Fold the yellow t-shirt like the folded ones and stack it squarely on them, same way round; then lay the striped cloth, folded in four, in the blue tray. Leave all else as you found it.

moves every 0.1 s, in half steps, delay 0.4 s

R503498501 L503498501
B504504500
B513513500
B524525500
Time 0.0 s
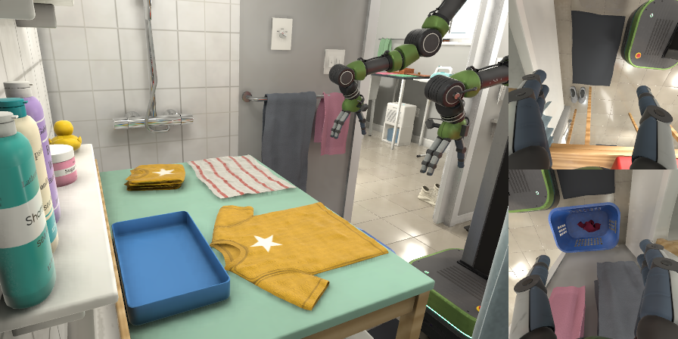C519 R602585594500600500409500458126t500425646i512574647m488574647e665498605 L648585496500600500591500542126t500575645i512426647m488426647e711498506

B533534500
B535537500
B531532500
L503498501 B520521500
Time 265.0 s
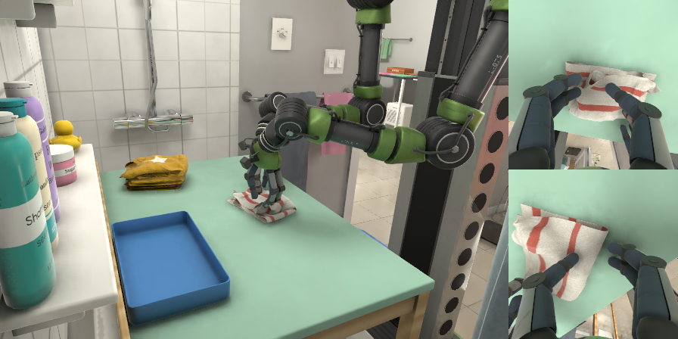C519 R513603493502600494544504589042t500470646i512529647m488529647e600554545 L511597459496600504432495573034t500526646i512475646m488475646e611552441

hold
L503504501
hold
hold
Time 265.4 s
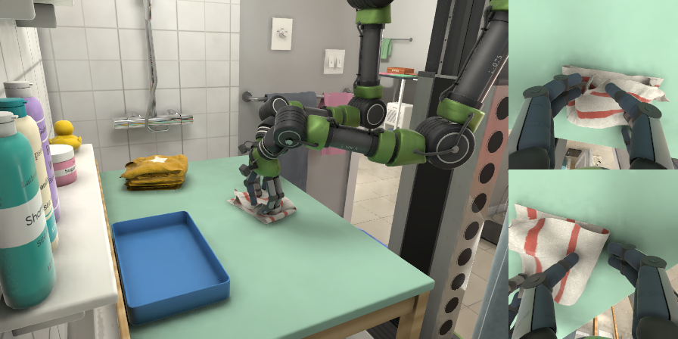C519 R513605493502600494544504589042t500470646i512529647m488529647e600554545 L511602459496600504432495573034t500526646i512475646m488475646e611552441

hold
Lt500495499i500504500m500503500
Lm500504500
L502498499t500494500i500505500
R503500501 Lt500496500i500505500m500504500
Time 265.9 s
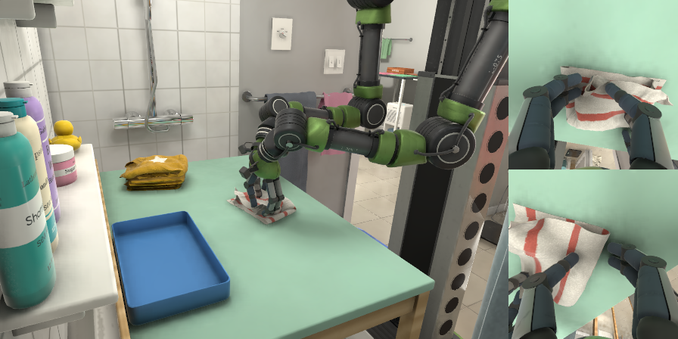C519 R513605493502600494544504589042t500470646i512529647m488529647e600554545 L511602459496600504432495573034t500526646i512475646m488475646e611552441

Lt500496500i500504500m500504500
Lt500495500i500504500m500504500
Li500505500m500504500
Lt500496500m500504500
Lt500495500i500505500m500504500
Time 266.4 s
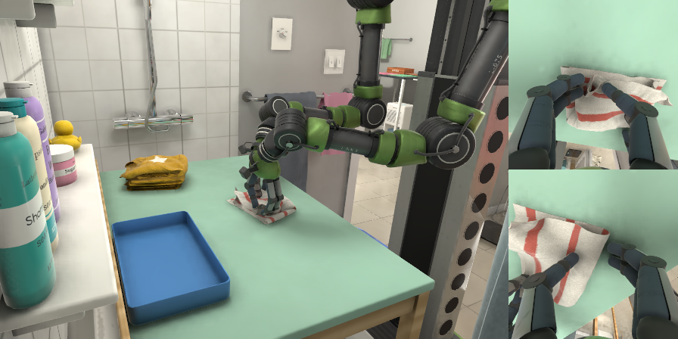C519 R513605493502600494544504589042t500470646i512529647m488529647e600554545 L511602459496600504432495573023t500520645i512481646m488479646e611552441

Lt500495500i500505500m500504500
Lt500495500i500505500m500504500
Lt500495500i500505500m500504500
Lt500495500i500505500m500504500
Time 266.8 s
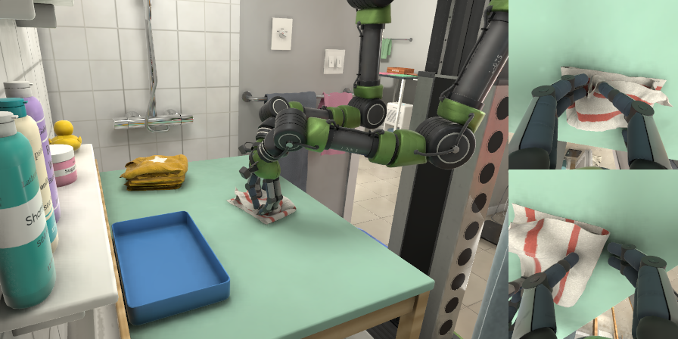C519 R513605493502600494544504589042t500470646i512529647m488529647e600554545 L511602459496600504432495573014t500515645i512485646m488484646e611552441

Lt500495500i500505500m500504500
Lt500495500i500505500m500504500
Lt500495500i500505500m500505500
Lt500495500i500505500m500505500
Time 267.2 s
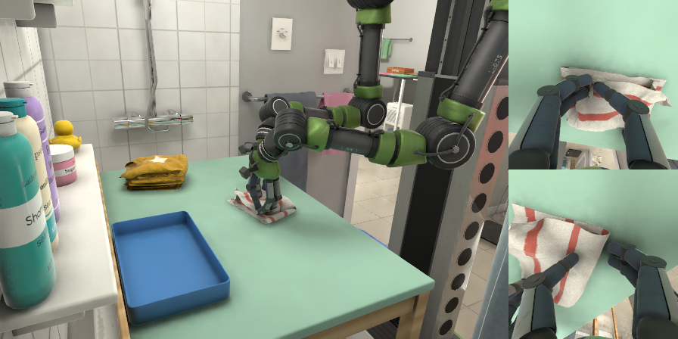C519 R513605493502600494544504589042t500470646i512529647m488529647e600554545 L511602459496600504432495573003t500510645i512491647m488488646e611552441

Li500505500m500506500
Lm500507499
Lm500508499
Lt500491496i500507497m500507497
